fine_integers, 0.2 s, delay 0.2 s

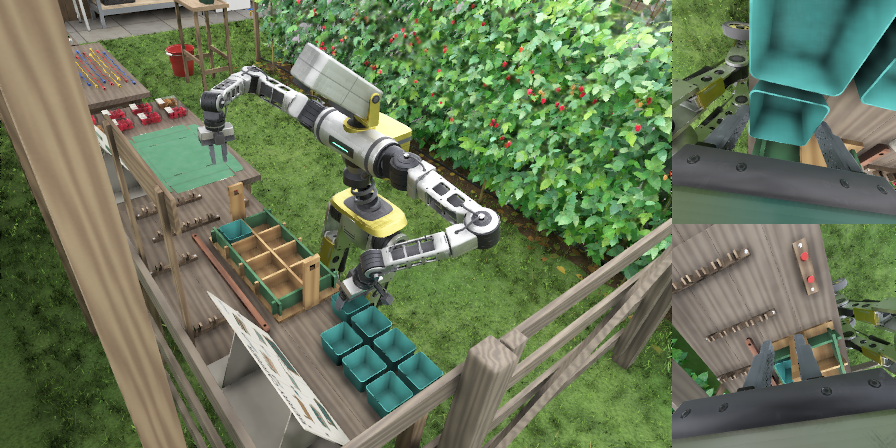R 360 -347 243, 0 0 -100, -98 20 0, 28. L 305 306 68, -2 -34 -94, 100 -5 0, 85. Base. Camera 993 1016 1105, -52 -60 -61, -78 63 4
36020,-34714,24274,-19796,24370,25,2767,30497,30598,6765,20836,19821,-3688,8502,0,0,0

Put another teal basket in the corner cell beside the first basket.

36045,-34715,24249,-19795,24371,26,2766,30148,30457,9715,20833,19822,-3677,8096,3,0,0
